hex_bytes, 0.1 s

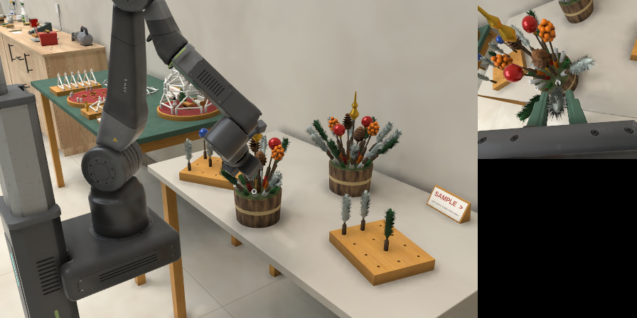R 12 525 1169, 24 67 71, 71 38 -60, 25. Base. Camera 756, -1 39 92, 100 3 0

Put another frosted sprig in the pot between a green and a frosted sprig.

7F77FE834800800800CA7800800800
